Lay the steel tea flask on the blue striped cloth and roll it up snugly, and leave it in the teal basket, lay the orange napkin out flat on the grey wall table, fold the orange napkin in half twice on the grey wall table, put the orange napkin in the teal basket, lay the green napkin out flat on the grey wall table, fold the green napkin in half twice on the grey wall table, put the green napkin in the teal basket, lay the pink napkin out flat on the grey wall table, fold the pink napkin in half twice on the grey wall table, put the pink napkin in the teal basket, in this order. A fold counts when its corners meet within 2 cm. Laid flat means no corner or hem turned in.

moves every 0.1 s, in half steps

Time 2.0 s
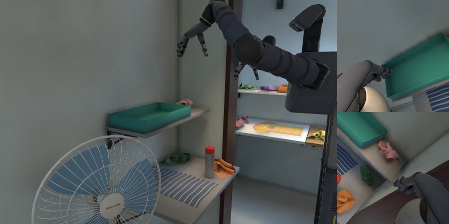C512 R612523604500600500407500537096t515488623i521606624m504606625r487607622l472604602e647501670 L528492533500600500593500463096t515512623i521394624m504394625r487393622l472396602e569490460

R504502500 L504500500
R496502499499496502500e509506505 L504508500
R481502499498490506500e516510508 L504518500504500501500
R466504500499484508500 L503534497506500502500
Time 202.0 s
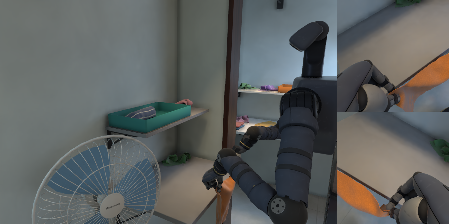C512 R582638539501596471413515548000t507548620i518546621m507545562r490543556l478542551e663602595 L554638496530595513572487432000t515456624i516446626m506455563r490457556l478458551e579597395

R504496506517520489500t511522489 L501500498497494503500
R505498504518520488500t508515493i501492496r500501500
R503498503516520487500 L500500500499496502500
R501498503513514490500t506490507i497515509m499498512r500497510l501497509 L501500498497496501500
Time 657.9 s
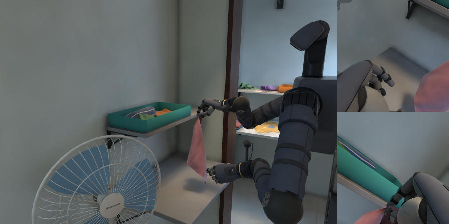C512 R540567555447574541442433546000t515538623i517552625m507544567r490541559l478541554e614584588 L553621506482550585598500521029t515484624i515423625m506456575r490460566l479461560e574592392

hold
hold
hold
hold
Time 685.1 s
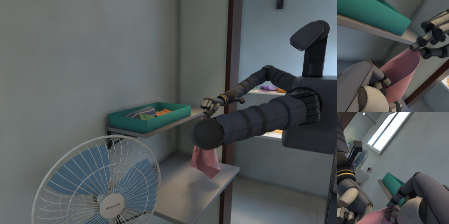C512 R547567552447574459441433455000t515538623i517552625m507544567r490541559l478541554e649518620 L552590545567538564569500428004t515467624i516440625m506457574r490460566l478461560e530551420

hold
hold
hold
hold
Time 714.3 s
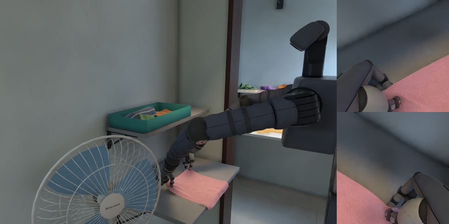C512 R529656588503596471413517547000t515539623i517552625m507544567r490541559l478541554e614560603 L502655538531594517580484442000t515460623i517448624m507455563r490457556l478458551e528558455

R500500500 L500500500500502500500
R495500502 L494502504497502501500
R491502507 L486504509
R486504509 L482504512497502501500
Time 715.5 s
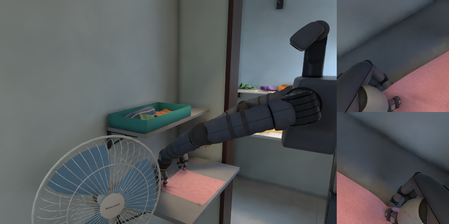C512 R520658593503595470413517547000t515539623i517552625m507544567r490541559l478541554e609567595 L493658544528595510578483440000t515460623i517448624m507455563r490457556l478458551e532566465

R497500501t500497501i499505501r500500503l500500502 Lt500502501i499496501m500501505r500501504l501502505
Rt501495501i499508501m500498505r500500504l501498504 Lt500506501i498492501m500503508r500503507l500501505
Rt500495501r500500503 L500500500t500507501i498492501m500501508r500502507l501502507
R500500500m500499504l501499503 Lr500501505
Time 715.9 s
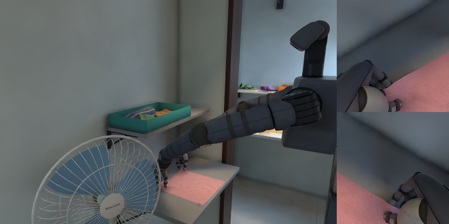C512 R520658593503595470413517547002t515534624i516560625m507542572r490541564l479539558e609567594 L493658544528596509578483440002t515466624i516440625m507457572r490460564l479461558e532566465

Rr500500502l500500502 Lm500499503r500500502
Lr500500502l500500501
Rm499501501r500499501 Lt501500500r500500501
Rr500499501
Rm500501501
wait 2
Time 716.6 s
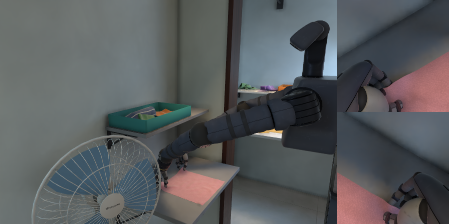C512 R520658593503596470413517547004t515533625i516561626m506544574r490540566l479539559e609567594 L493658544528596509578483440005t515467624i515439625m507456574r490460566l479461560e532566466

R497500501t500497500i499503500 L495500502t500502500i500498500
R494500504t500496500 L492500503502500501500t500505500i500495500
R492500505t500495500i499505500 L492500505
R492500505t500497500i500503500 L491500507t500504500i500496500
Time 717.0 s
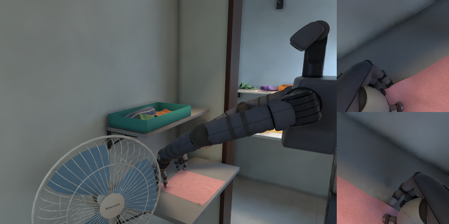C512 R518658594503595470413517547010t515529625i515564626m507544575r490540566l479539560e608568593 L491658545528596510578483440011t515472624i516435625m507456574r490460566l479461560e533567466

R492502505t500495500i500506500 L493500508t500504500i500496500
R490502505t500497500i500503500 L492500505t500504500i500496500
R490500505t501494500i500506500 L492502505t500505500i500495500
R492498503t501497500i500503500 L493500506t500504500
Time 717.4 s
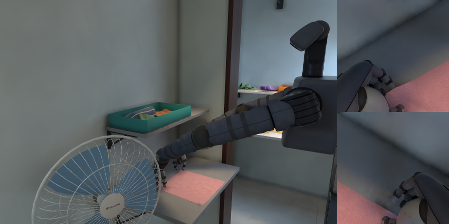C512 R516658595503595470413517547018t515524625i515570626m507544575r490540566l479539560e606570589 L489659546528595510578483440019t515477624i516430625m507456574r490460566l479461560e534569469

R494492504t500494500i500506500 L493492506t500505500i499495500
R493484508t500497500i500503500 L490482503t500504500
R493478508t500494500i500506500 L492478503t500506500i500494500
R497478503 L495478502i500496500
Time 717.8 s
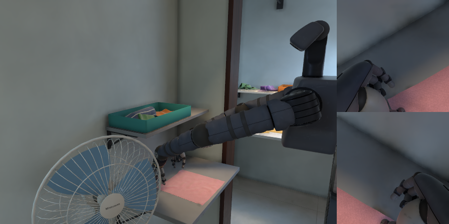C512 R515655596503596470413517547026t515519625i515576626m506544575r490540566l479539560e606569589 L488655547528596510578483440027t515482624i515424625m507456574r490460566l479461560e534568470

R511478494502500501500t500496500e512464535 L509478493e483466483
R531478482i500502500 L527476480499502502500i500499500e471448463
R553472469502498501500 L549472468499504504500t500501500
R570468458502496501500t500499500 L563468458i500499500
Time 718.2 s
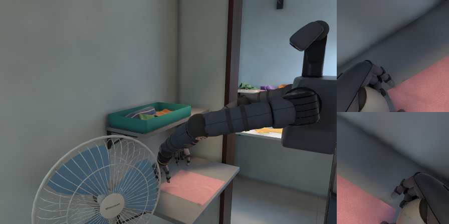C512 R523650592502596473413515546030t515516625i515578626m506544575r490540566l479539560e610559599 L495649542526596509578485439030t515484624i515422625m507456574r490460566l479461560e529557463

R576470452502494501500 L570470452499504502500e479454432
R577476451502494501500t500499500i500501500 L572474453499506502500t500501500e488478427
R575480450502496501500 L571480455501506503500
R575484452503496499500t500499500 L571484455499504502500t500501500i500499500
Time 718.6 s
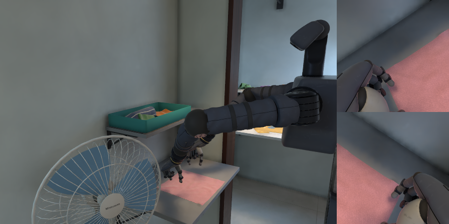C512 R540644581502597475411513543031t515515625i515579626m506544575r490540566l479539560e620550610 L510644531524597508576487436031t515485624i515421625m507456574r490460566l479461560e525550447

R576486454503494499500 L571488455499504502500
R576490454502494501500t500499500e543504523 L571490455499506502500t500501500
R575494452504496501500e538506519 L571494455499506502500
R575496452504496500500t500499500i500501500e535510516 L569496456499504504500t500501500i500499500e507504454
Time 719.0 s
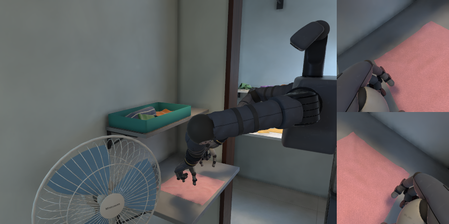C512 R557642571502598478409511541032t515514625i515579626m506544575r490540566l479539560e630550616 L526642521521597507574489434032t515486624i515421625m507456574r490460566l479461560e527551433

R575498452503494499500e535512514 L569498454499504504500e508506456
R573500455502494501500e532514510 L569498456499506502500e512512458
R561500464502496501500e523512507 L557500464e511510466
R543500472 L541502473499504502500e507506477
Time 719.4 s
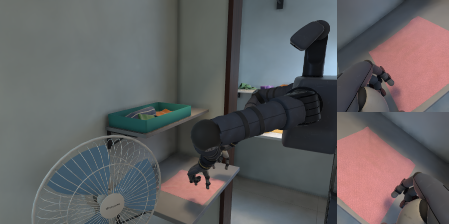C512 R571642562502598480408510538033t515514625i515580626m506544575r490540566l479539560e637553618 L539642513519598506572490432033t515486624i515420625m507456574r490460566l479461560e529553424

R523502485 L521502485
hold
hold
R500500500500498500500
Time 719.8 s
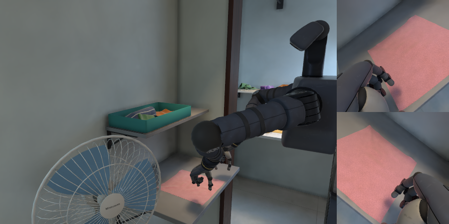C512 R573642561502598480408510538033t515514625i515580626m506544575r490540566l479539560e638554618 L541642511519598506572490431033t515486624i515420625m507456574r490460566l479461560e529554423

hold
hold
hold
hold
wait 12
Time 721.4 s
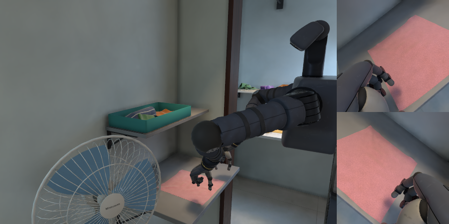C512 R573642561502598480408510537033t515514625i515580626m506544575r490540566l479539560e638554618 L541642511519598506572490431033t515486624i515420625m507456574r490460566l479461560e529554423

R501508498 L501508498
R504516495 L501516496
R507524494 L504524495
R508530495 L505532493
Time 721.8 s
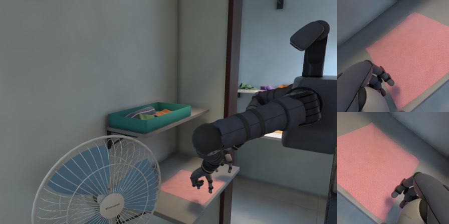C512 R574646560503598480408510537033t515514625i515580626m506544575r490540566l479539560e638557618 L542646511519598506572490431033t515486624i515420625m507456574r490460566l479461560e530556423

R509534493 L504536491
R507534492 L503534493
R507534492501500498500 L505534493
R509532493e493518491 L505534493
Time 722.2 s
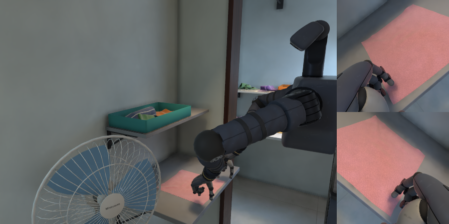C512 R576654558503598480408511537033t515514625i515580626m506544575r490540566l479539560e638563616 L542654509519598506571490431033t515486624i515420625m507456574r490460566l479461560e531561423

R507526494e494514493 L502528494
R504518495e498512495 L501518496
R505510498 L501508496
R503504499 L501502498500498500500
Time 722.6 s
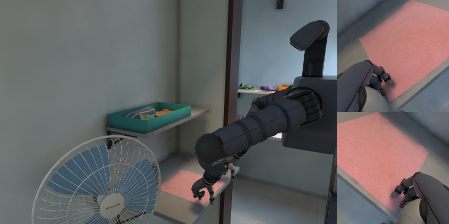C512 R577657557503598480408511537033t515514625i515580626m506544575r490540566l479539560e638565615 L543657508519598506572490431033t515486624i515420625m507456574r490460566l479461560e532564423

hold
hold
hold
hold
R500498500
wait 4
R500502500 L500502500
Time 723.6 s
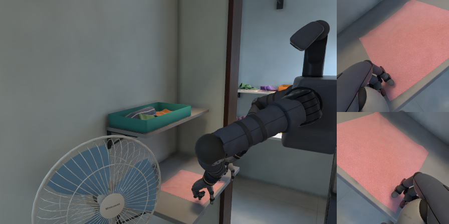C512 R577657557503598480408511537033t515514625i515580626m506544575r490540566l479539560e638565615 L543658508519598506572490431033t515486624i515420625m507456574r490460566l479461560e532564423

R500506500 L500504500
R500506500 L500506500
R500504500 L500506500
R500504500 L500504500
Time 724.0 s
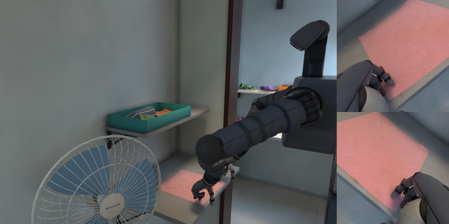C512 R577658558503598480408511537033t515514625i515580626m506544575r490540566l479539560e638566614 L543659508519598506572490431033t515486624i515420625m507456574r490460566l479461560e532565423

R500506500 L500504500
R500506500 L500504500
Le497496507
R501504498 L500502500
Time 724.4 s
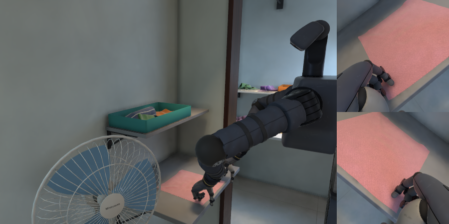C512 R577659558503598480408510537033t515514625i515580626m506544575r490540566l479539560e638566614 L543659508519598506572490432033t515486624i515420625m507456574r490460566l479461560e532565424

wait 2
Ri500501500
L502504501
Li500500501
Ri500501500
R503506499 L503506499
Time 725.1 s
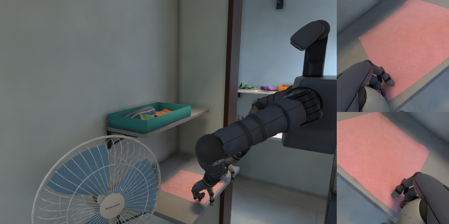C512 R577659557503598480408510537033t515514625i515580625m506544575r490540566l479539560e638567614 L543659508519598506572491431033t515486624i515421626m507456574r490460566l479461560e532565424

R506506496i500501500 L508506497i500499500
R511504494 L514506492
R514504492 L514506491
R513504494 L514506491
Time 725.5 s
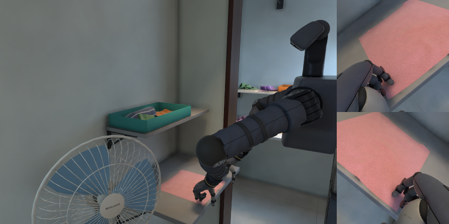C512 R578659556503598480408510537034t515514625i515582625m506544575r490540566l479539560e638567614 L544659507519598507572491431034t515486624i515418626m507456574r490460566l479461560e533565423

R513504494i500498500 L515504489
R514504492 L515504489
R514504492 L514504491i500503500
R513504494i500497501 L514504491
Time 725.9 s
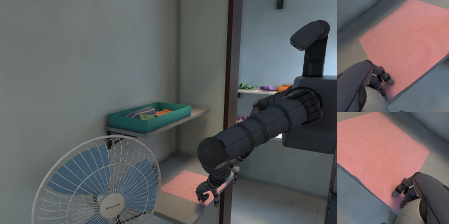C512 R581659555503598480408510537034t515514625i515582625m506544575r490540566l479539560e640568614 L547659505519598507572491431034t515486624i515418626m507456574r490460566l479461560e534566421

R513504494 L514504491i501503500
R514506492 L514504491
R514506492i501497500 L514504491
R515506495 L513504490i500502500
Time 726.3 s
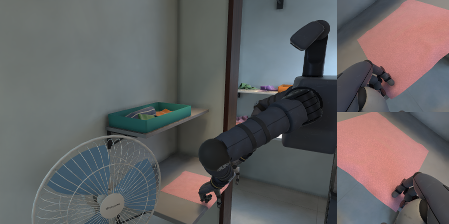C512 R583659554502598480408510537034t515514625i515581626m506544575r490540566l479539560e641569614 L550659504519598506572491431033t515486624i516420625m507456574r490460566l479461560e535567420

R515506495 L513504490
R514504492 L512504492
L508504495
hold
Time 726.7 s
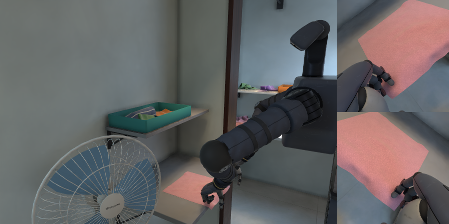C512 R585660552503598480408510537033t515514625i516579626m506544575r490540566l479539560e642570614 L552659502519598506572491431033t515486624i515420625m507456574r490460566l479461560e535568418

R500502500i499500500
Ri499501500
hold
Ri500502500
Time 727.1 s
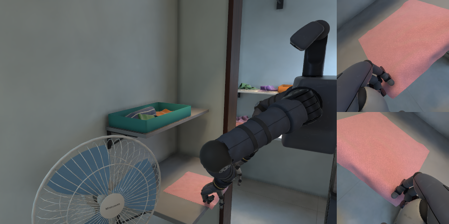C512 R585660552503598480408511537033t515514625i515579626m506544575r490540566l479539560e642570614 L552659502519598506572491431033t515486624i515420625m507456574r490460566l479461560e535568418

hold
Ri500502499
Li499503499
hold
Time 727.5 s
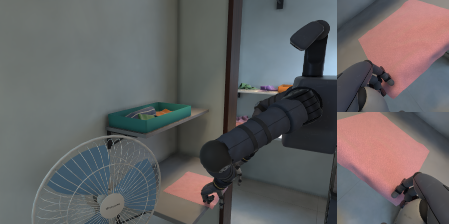C512 R585660552503598480408511537033t515514625i515579625m506544575r490540566l479539560e642570614 L552659502519598506572491431033t515486624i515420625m507456574r490460566l479461560e535568418

Ri500502500
Li500499500
Li500498501
hold
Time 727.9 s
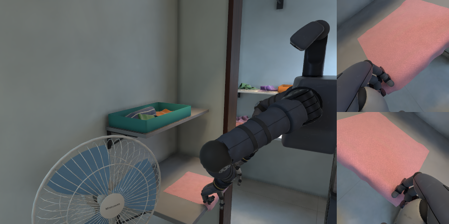C512 R585660552503598480408511537033t515514625i515580625m506544575r490540566l479539560e642570614 L553660502519598506572490431032t515486624i514422625m507456574r490460566l479461560e535568418

hold
L500500500i501498500
Ri500502501 Li501497500
hold
hold
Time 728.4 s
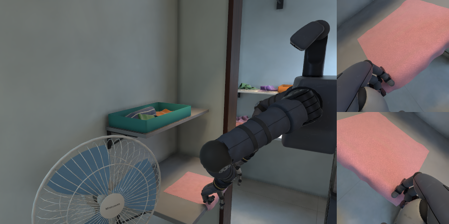C512 R585660552503598480408511537033t515514625i515580626m506544575r490540566l479539560e642570614 L553660502519598506572490431033t515486624i515421625m507456574r490460566l479461560e535568418

Li500497500
Rt500499500i500503500 Lt500501500i500497500
R500498500505502510500 L500498500506500507500
R503494499509504521500i500504500 L503494499514498514500i500496500
R503492499510504523500 L505494498517496517500
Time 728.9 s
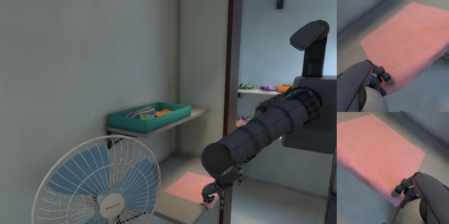C512 R585659553496599484408502538035t515513625i515582626m506544575r490540566l479539560e644573614 L553659502514598511573497431035t515487624i515418625m507456574r490460566l479461560e537570416

R503494497510504525500t500499500i500500499 L505494498518494520500i499500500
R503494497510506525500e516526491 L504496500518494520500
R503496499510506525500t500498500i500501500 L504496501518496520500t500502500i500499500
R500502500511504526500 L500504500518496520500i500499500e518524492
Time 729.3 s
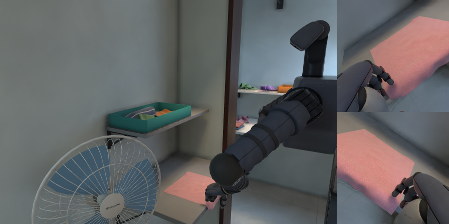C512 R585658553476597491411482541036t515512625i515583625m506544575r490540566l479539560e649579612 L553658503499597524574517435036t515488624i515418625m507456574r490460566l479461560e542575411

R497512503511504526500t501496500i500503500 L497512501518494520500t500504500i500498500
R495516502510506525500t500497500 L497516503518496520500i500498500
R495516502510506525500t500496500i500503500 L497516503520496521500t500503500i500497500
R497516503511504526500 L497516503520494521500t500503500i500497500
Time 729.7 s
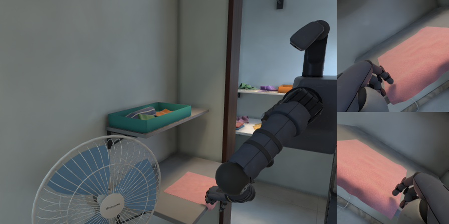C512 R583660553458591500418462542041t515508625i515586625m506544575r490540566l479539560e651586607 L552661503483591537572537442041t515491624i515415625m507456574r490460566l479461560e547582411

R497516503511504526500t500497500i500503500e499532476 L497516503520494521500t500503500
R497516501511506526500t500497500e496532473 L497516501520496521500t500503500i500497500
R497514501511506526500t500496500i500503500e499532470 L497516501518496520500t500503500i500497500
R500516500510504525500e500532468 L497516501518494520500t500503500i500497500
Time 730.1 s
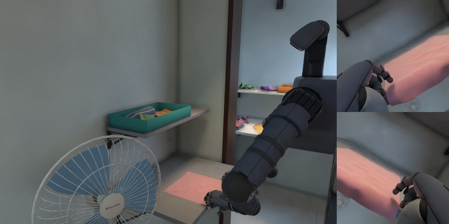C512 R582663554441580510429443541047t515505625i515589625m506544575r490540566l479539560e651593601 L550664504468581549567556451046t515495624i515411625m507456574r490460566l479461560e552590413

R500516500510504523500e499532470 L499514502519494518500
R499510502507504516500i500501500e498522478 L502510501512498513500
L500504500
R500500500
